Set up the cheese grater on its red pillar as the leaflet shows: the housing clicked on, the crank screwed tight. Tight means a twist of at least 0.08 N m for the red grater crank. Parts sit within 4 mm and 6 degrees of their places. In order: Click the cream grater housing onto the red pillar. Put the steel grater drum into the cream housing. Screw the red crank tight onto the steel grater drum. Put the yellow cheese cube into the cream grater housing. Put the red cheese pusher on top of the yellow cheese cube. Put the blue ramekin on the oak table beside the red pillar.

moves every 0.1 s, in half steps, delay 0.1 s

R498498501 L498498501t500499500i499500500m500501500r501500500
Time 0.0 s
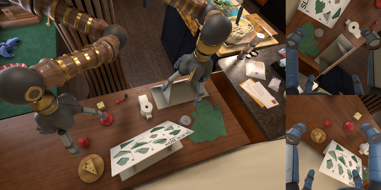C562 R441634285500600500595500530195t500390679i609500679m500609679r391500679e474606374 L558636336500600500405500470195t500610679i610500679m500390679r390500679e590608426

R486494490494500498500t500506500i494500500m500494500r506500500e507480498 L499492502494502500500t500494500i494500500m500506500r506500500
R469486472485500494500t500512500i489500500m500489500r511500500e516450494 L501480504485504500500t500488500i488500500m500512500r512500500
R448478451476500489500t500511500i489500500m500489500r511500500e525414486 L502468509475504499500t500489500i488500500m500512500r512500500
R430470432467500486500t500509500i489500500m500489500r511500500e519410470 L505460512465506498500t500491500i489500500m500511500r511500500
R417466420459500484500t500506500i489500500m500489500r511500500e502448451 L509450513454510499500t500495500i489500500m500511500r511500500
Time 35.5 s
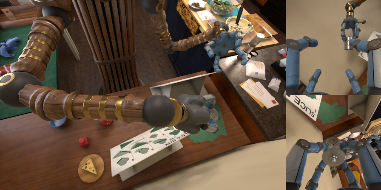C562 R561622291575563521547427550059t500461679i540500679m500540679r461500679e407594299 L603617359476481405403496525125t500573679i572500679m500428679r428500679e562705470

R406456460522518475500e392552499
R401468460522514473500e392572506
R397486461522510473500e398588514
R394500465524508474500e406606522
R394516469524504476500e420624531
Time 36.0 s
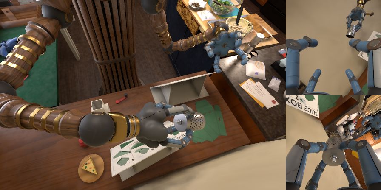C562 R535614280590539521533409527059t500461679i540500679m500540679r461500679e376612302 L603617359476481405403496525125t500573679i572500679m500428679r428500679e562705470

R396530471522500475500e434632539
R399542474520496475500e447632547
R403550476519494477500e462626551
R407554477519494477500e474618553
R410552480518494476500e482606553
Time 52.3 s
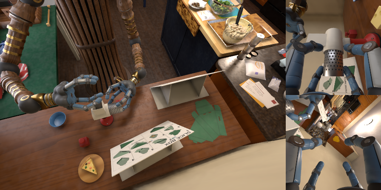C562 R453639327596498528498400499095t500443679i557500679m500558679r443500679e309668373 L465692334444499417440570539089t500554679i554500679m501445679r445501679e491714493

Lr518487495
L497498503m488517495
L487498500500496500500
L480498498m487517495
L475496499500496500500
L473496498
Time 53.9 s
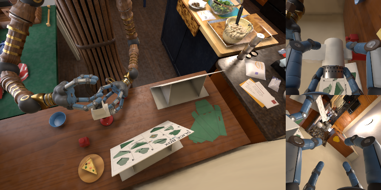C562 R453639327596498528498400499095t500443679i557500679m500558679r443500679e309668373 L453692331447499415439570538103t500563679i563500679m496441678r441497677e488715492

Lt500513500i514500500m492488500r489492500
Lm493487500r487493501
Lm498488500r488497501
Lm507492501r491504501
Lm510496501r495510501
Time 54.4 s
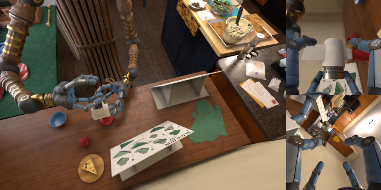C562 R453639327596498528498400499095t500443679i557500679m500558679r443500679e309668373 L453692330447499415439570538132t500577679i577500679m489425678r426489678e487715492

Lm509499501r498510500
hold
hold
R513494506492500506500t500505500i495500500m500494500r506500500 L521498508r500501500
R524486511484498512500t500511500i489500500m500489500r512500500 L542498519t500497500i497500500m500503500r503500500e523494515
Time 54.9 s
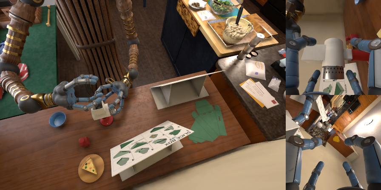C562 R453639327596498528498400500095t500443679i557500679m500557679r443500679e309666372 L453692330446499416439570538135t500577679i577500679m500423679r423500679e488715492

R539478518475496520500t500512500i488500500m500487500r513500500 L557500540t500491500i491500500m500509500r509500500e550488535
R550476521470494525500t500513500i488500500m500487500r513500500 L562500558t500488500i488500500m500512500r512500500e563482556
R557480527462492529500t500513500i487500500m500487500r513500500 L564498575t500488500i488500500m500512500r512500500e566476573
R556492531459490534500t500503499i496500499m500496499r505500498 L563498585498500499500t500488500i488500500m500512500r512500500e561470584
R550512535458486538500t500507497i489500496m500490496r511500496 L563500591t500489500i488500500m500512500r512500500e547468589
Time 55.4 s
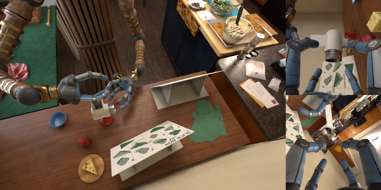C562 R464636331593522530515404524061t500460679i542500679m500541679r460500680e311647360 L467692342447499415439570537112t500565679i566500679m500433679r433500679e501711505

R541532537460480538500t500503500i496500500m500496500r503500500 L563498591t500488500i488500500m500512500r512500500e531468586
R532556539462476537500t500504499i495500499m500495499r505500499 L562498589t500488500i488500500m500512500r512500500e516470582
R524576540465476536500t500506498i492500497m500491497r509500497 L562498589t500488500i488500500m500512500r512500500e504470578
R515588542469474535500t500499500i501500500m500501500r499500500 L562500589t500488500i488500500m500512500r511500500e495472576
R511592541471474535500t500502500i496500499m500496499r503500499 L562498589t500495500i490500500m500511500r511500500e490472570
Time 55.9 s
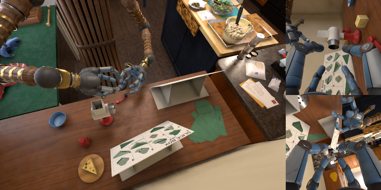C562 R474652342569565530536432564042t500468676i530500676m500530676r471500676e327617346 L487692369448499415439570537072t500545679i547500679m500453679r453500679e509699535

R509594540471474535500t500497502i505500503m500505503r494500503 L562498587t500496500i495500500m500505500r505500500e485474564
R509594542471472535500t500500501i499500500m500499500r501500500 L561498584t500499500i499500500m500501500r501500500e483474558
R510594543471472535500t500498501i504500502m500504502r496500502 L550498573t500495499i494500498m500505498r505500498e485480546
R510596543471474535500i502500501 L538500557t500499500i498500500m500502500r502500500e489486532
R510596543472474533500 L520500531t500497499i495500499m500505499r505500499e494494513
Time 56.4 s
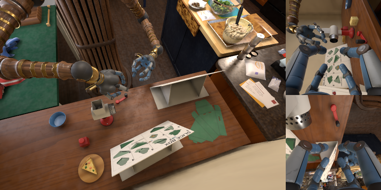C562 R477679353536590523533464588047t500466678i533500678m500533678r468500678e350607343 L502692391447499415439570537056t500538678i538500678m500462678r461500678e505692551

R509594542472474533500 Lt500501501i501500501m500499501r499500501
R507588540472476531500e614486508 Lr499500501
R508580538475478528500e607492512 L496498499500500500500
R506560531481482522500e587496515
R502544523485486516500
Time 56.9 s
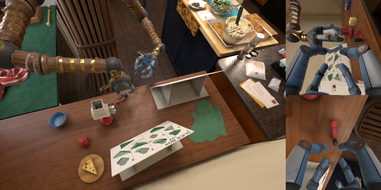C562 R478705363505600505517494598050t500466678i534500679m500535679r466500679e377604345 L504692393447499415439570537057t500538679i538500679m500462679r462500679e504692551

R499522510
L498498501
hold
hold
hold
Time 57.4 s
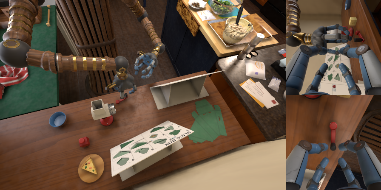C562 R478709364500600500513500599050t500466678i534500679m500535679r466500679e381604346 L504692393447499415439570537057t500538679i538500679m500462679r461500679e504692551

hold
hold
L496498499
hold
hold
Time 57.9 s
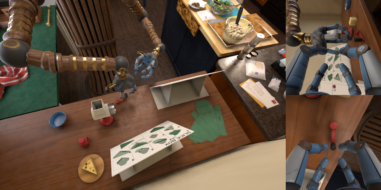C562 R479709364500600500513500599050t500466678i534500679m500535679r466500679e381604346 L504692393447499415439570537057t500538679i538500679m500462679r461500679e505692551

hold
R498514501
R499532502
R499544502
R500546500
R498542499e509524505
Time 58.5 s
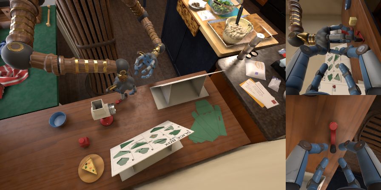C562 R479716364500600501513499599050t500466678i534500679m500535679r466500679e383611347 L504692393447499415439570537057t500538679i538500679m500462679r461500679e505692551

R498534501e512516503 Le501502496
R498518501
hold
hold
Rt500502500i498500500m500497500r503500500
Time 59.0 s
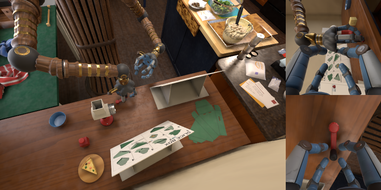C562 R479722364500600500513500599050t500466678i534500679m500535679r466500679e384613347 L504692393447499415439570537057t500538679i538500679m500462679r461500679e505692551

R498500501t500504500i496500500m500495500r505500500
Rm500495500
Rt500504500i496500500m500495500r505500500
Rt500504500i496500500m500495500r505500500
Rt500504500i496500500m500495500r505500500
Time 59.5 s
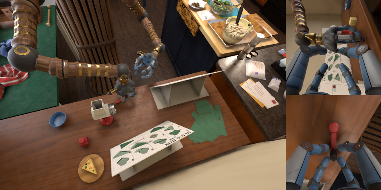C562 R479723364500600500513500599039t500470678i530500679m500529679r471500679e384613347 L504692393447499415439570537057t500538679i538500679m500462679r461500679e504692551

Rt500504500i495500500m500495500r505500500
Rt500504500i495500500m500494500r505500500
Rt500504500i495500500m500494500r505500500
Rt500504501i495500500m500494500r506500500
Rt500504501i495500500m500494500r506500500
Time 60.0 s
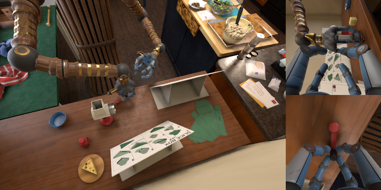C562 R479723364500600500513500599025t500477679i523500679m500521679r479500679e384613347 L504692393447499415439570537057t500538679i538500679m500462679r461500679e504692551

Rt500505500i495500500m500494500r506500500
Rt500506500i495500500m500493500r506500500
Rt500505497i494500497m500493496r507500496
Rt500512493i483500490m500482489r518500489
Rt500519488i473500482m500472480r527500481
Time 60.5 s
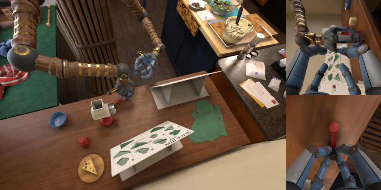C562 R479722364500600500513500599018t500480680i520500680m500518681r483500681e384613347 L504692393447499415439570537057t500538679i538500679m500462679r461500679e504692551

R498498501t500520487i471500481m500470479r529500480
R498490501i472500482m500471480
R498480501t500519488
R498466501
R498454501
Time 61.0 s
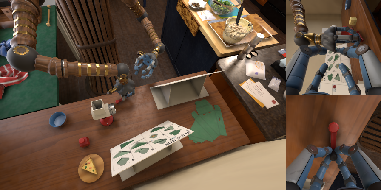C562 R479720364500600500513500599015t500481678i519500679m500516679r484500679e383611347 L504692393447499415439570537057t500538679i538500679m500462679r461500679e504692551

R499452504
R498458501e502472499
R498474501e504482501 Le503500497
R499490502
hold
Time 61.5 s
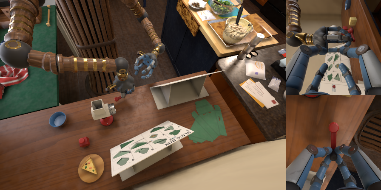C562 R479710364500600500513500599015t500481678i519500679m500516679r484500679e382605346 L504692393447499415439570537057t500538679i538500679m500462679r461500679e505692551

hold
hold
hold
R498496501
R496496501
hold
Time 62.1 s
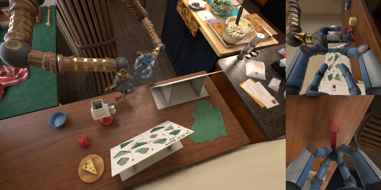C562 R479710364500600500513500599015t500481678i519500679m500516679r484500679e382605346 L504692393447499415439570537057t500538679i538500679m500462679r461500679e505692551

hold
hold
R485482496506506495500
R471466492514510489500 L494498498
R452450486520514481500 L481498480
R440436483526518476500e369506485 L467498457
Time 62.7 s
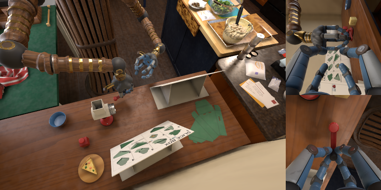C562 R475706363506600507517492598015t500481678i519500679m500516679r484500679e368606343 L503692393447499415439570537057t500538679i538500679m500462679r461500679e505693550

R433426478531520474500e350516494 L456498437
R431422478534522470500e342532506 L450498423
R430420477536524469500e342542519 L445498417501500498500
R428420477538524469500e349552531 L442498414
R425420478538522469500e359560542 L442498414
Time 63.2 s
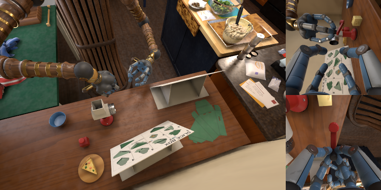C562 R458685358535589530530459586015t500481678i519500679m500516679r484500679e326613346 L490692373446499416440571538057t500538679i538500679m500462679r461500679e509700532

R425418478537524467500e370566552 L442498414e507530412
R425424472539526468500e383572560 L442498412e497528410
R425432464540528470500e400578565 L440496414501500498500e484530406
R428450446541532474500e421578562 L443498417e469530408
R433470430542534479500e441574558 L448500420e457530412
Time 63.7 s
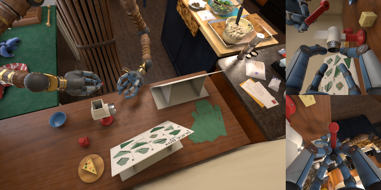C562 R439664349566561543532425557015t500481678i519500679m500516679r484500679e295630362 L474692348445499416441571538057t500538679i538500679m500462679r461500679e507709508

R441494416542536485500i472501481e464562546 L457498433e452526423
R450512408539534488500e482552534 L467498449e453520440
R458524407537530488500e499554525 L483500472502498501500
R467532407535528487500e514558517
R477544408530522482500e535568508
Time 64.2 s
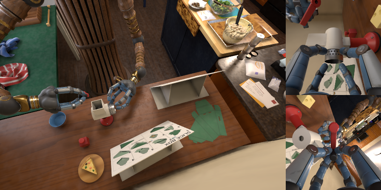C562 R425665324586536537532407515015t500482678i519500678m500516679r484500679e290646371 L465692334446500416440571539057t500538679i538500679m500462679r461500679e498712495

R487552409528516475500e556574500
R495556411525514472500
R499558416523512471500e595582494
R513548441517508476500e595572496
R525532470511506484500e578552498
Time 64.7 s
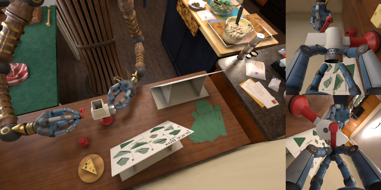C562 R422678299595506530510401488015t500482678i519500678m500516679r484500679e310666371 L466692334446500416440571538057t500538679i538500679m500462679r461500679e498713495

R522512490504504493500e544528498
R510502501
R503498503
hold
hold
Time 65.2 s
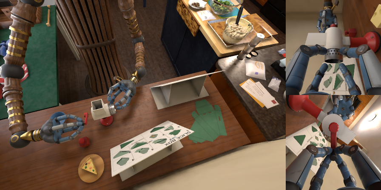C562 R426681297596500529504401485015t500482678i519500678m500516679r484500679e315669371 L466692334446500416440571538057t500538679i538500679m500462679r461500679e498713495

hold
hold
R505496504 L501498502
hold
L501498502
hold
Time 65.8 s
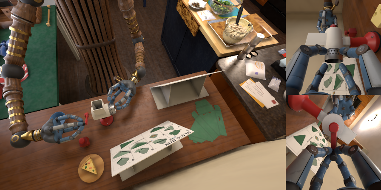C562 R426681297596500529504401485015t500482678i519500678m500516679r484500679e315669371 L466692334446500416440571538057t500538679i538500679m500462679r461500679e498713495

hold
Rt500518489r528501481 L496498501
L488498499
L482498499
L480498498
L476498495
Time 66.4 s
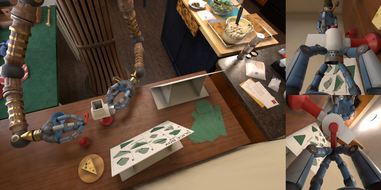C562 R426681297596500529504401485015t500481678i519500678m500516679r484500679e315669371 L463692333446500416440570538057t500538679i538500679m500462679r461500679e496713494

L474498495
L478500496
L482500497m501500500
L486498498
L489498501
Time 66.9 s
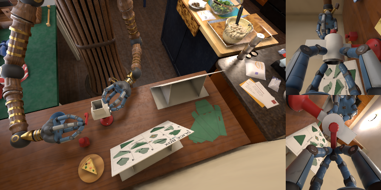C562 R426681297596500529504401485015t500481678i519500678m500516679r484500679e315669371 L457692331446500416440571538057t500538679i538500679m500462679r461500679e493714492

L491498502e498500493
L490498499
hold
L491500502
hold
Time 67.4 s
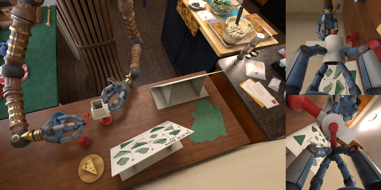C562 R427681297596500529504401485015t500481678i519500678m500516679r484500679e316669371 L456692330447499415440570538058t500538679i538500679m499461679r461500679e493714492

hold
R505500504500502500500 Lm503502500
R512502503502504501500
R513500506
R509500505499502502500 Lm504503501
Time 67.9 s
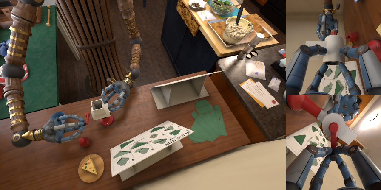C562 R428681297596500527504401484015t500481678i519500678m500516679r484500679e316670372 L456692331447499415440570537058t500538679i538500679m499460679r461500679e494714492

R509500505
R507498506 Lm504503500
R508498507
R507498504
R509498505 Lm504503500
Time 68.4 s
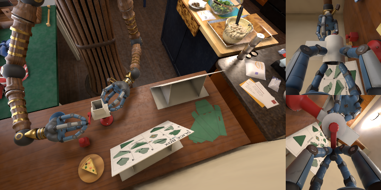C562 R431681298596501526505401484015t500482678i519500678m500516679r484500679e316671372 L456692331447499415439570537058t500538679i538500679m499461679r461500679e494714493

R507498504502500501500 Lm505503500
R506504500510500503500
R505510497519500506500
R506514495527500508500
R506518495533500510500 Lm505504500
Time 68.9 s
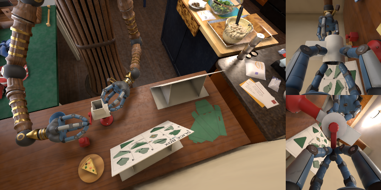C562 R432683297596501527508404474015t500481678i518500678m500516679r484500679e318670371 L456692331447499415439570537058t500538679i538500679m499461679r461500679e494714493

R506520495535500510500e521500492
R505520497535500510500 Lm506504499
R505522497536500513500
R504522499536500513500
R504520501535500510500
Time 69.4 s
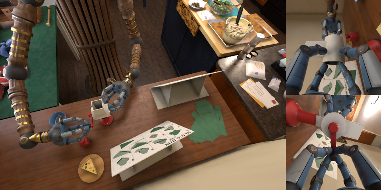C562 R432688295596502527516416448015t500482678i518500678m500516679r484500679e321670369 L456692330447499415439570537058t500538679i538500679m499461679r461500679e494714493

R503518503529500508500e521508500 Lm506504499
R503510503517500507500e520510502
Re512504501
R501498504
R501498504
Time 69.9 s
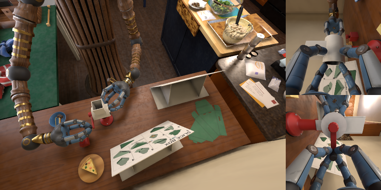C562 R433692295596502528521430432015t500482678i518500678m500516679r484500679e324671370 L456692330447499415439570537058t500538679i538500679m500461679r461500679e494714493

R501498504505502504500t500515491i476502485m500474482r525501483
R503494505525506514500t500512494i481502489m500479487r520501488 Lm506505499
R505490506545512526500t500509496i485502492m500483490r516501491e460484503
R504488507555516533500t500507496i487503493m498485491r513500492e451472498
R504494507557516533500t500506497i489506495m497487493r511498494e456464493
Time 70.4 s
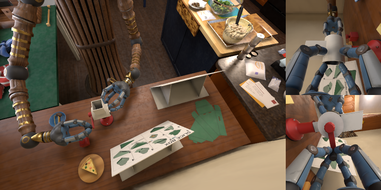C562 R433692295597509523524450417016t500481679i518497677m502516679r483503679e316669371 L456692330447499415439570537058t500538679i538500679m501461679r461500679e494714493

R502508507557516533500i493508497m496489494r511495494 Lm505505500
R502526507553514532500t500505498i496509499m495490495r511493494
R500542515534508520500i498509499m495491495r512491494 Lm505505499
R497554526512504508500t500504498i498508500m495492496r511492494e499516510
R489560545i498505500m496492496e488530528
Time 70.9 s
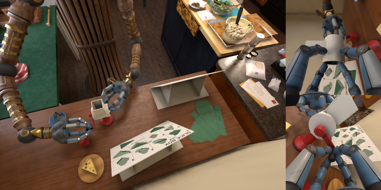C562 R433698296595524519521493403017t500480679i517499677m500516679r480503680e310664370 L456692331447499415439570537058t500538679i538500679m500461679r462500679e494714493

R484556562i499501500m499492496e476536541 Lm504506499
R480542577i499498500m501492496r511498494e462536551
R475520586i499494499m504492496r510502495e452530557
R474494590500498500500i498491499m506492496r509505496e444518557 Lm504506498
R475472586i496490498m509492496r507508497e443504552 Lm505507498
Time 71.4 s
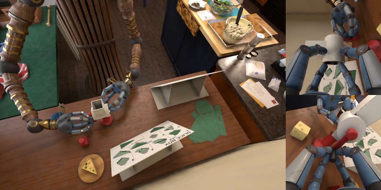C562 R427711315595524518520495402016t500482678i519507678m492517679r484494678e297674386 L456692330447499415439570537058t500538679i538500679m500460680r462500679e494714493

R478450575t500501500m512492496r506510498e446490541
R483428560e450478527
R488416540e460470509
R494410521e471462492 Lm505508497
R501410498t499503498i493494497m507493496e486460475
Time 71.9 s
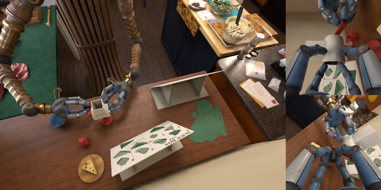C562 R422697331595525518520495402017t500480679i521502679m496517679r483498679e285669394 L456692330447499415439570537058t500538679i538500679m500460680r462500679e493714492

R506412479m507494497e499460462 Lm505508497
R512422460e515462450
R517434442e527464443
R521454429m505492496e543474440 Lm505508498
R525474420r508505495e555484441
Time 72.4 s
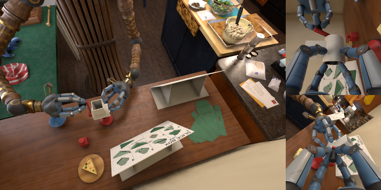C562 R425674320595525520521495402018t500481679i519499679m499518680r482498680e287656380 L456692330447499415439570537058t500538679i538500679m500461679r462500679e493714492

R526498418i495498497e562492445
R525520420e566498451
R521544429i496499498m503492496e566510461 Lm505509497
R517562440i497498499m502492496e565518471
R512576460e556526485
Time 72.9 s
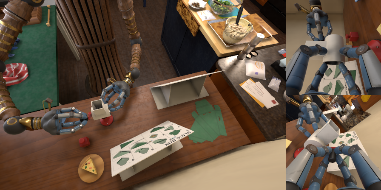C562 R432680299595524520522495403018t500479679i519500678m501517679r481499680e304657368 L456692330447499415439570537058t500538679i538500679m500461679r462500679e493714492

R506584481m501495497r509503496e545532496
R498588506e526538512
R492584527t499506498i494494497m501496498r506500497e510542524
R485574550e489544536
R480560569e472542546 Lm505509498
